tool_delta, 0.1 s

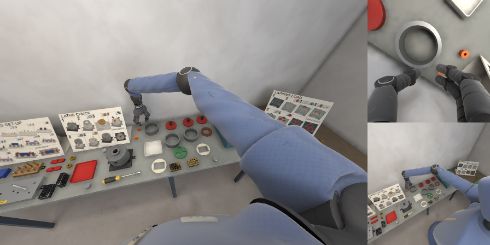R -349 758 733, -7 100 5, -69 -1 -72, 32, tips 0 -28 176, 15 27 178, -15 27 178. Base. Head -12 46. Camera 849, 0 72 69, 100 0 0

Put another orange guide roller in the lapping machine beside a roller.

R478533519500499498500t500500500i500499499m500499500 B500500500 E501500
